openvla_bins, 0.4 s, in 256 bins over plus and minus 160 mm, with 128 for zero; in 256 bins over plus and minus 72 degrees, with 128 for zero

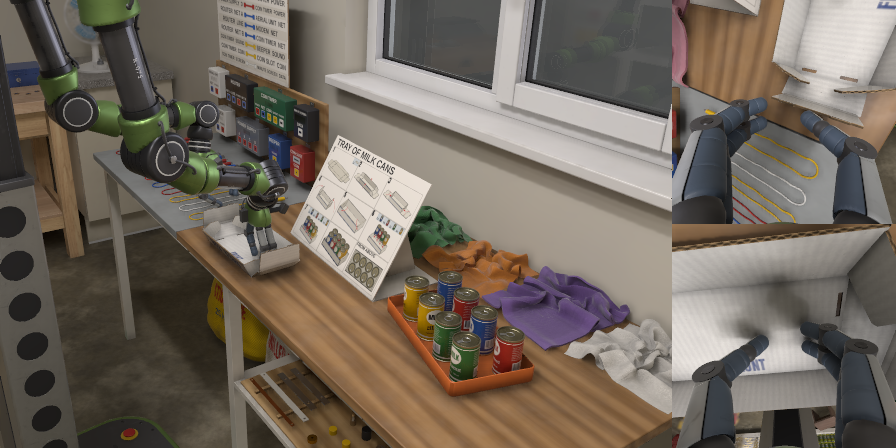R -196 78 1806, 0 92 40, 56 33 -76, 35, tips 0 -26 145, 12 26 147, -12 27 147. L -306 -75 1959, 45 78 44, -67 62 -42, 36, tips 0 27 145, 12 -26 147, -12 -26 147. Base. Camera 1638, 1 -91 -41

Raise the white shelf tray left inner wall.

128 128 128 128 128 128 120 128 128 128 128 128 128 128 128 128 138 143 111 109 73 122 77 128 128 128 128 128 128 128 128 128 128 128 128
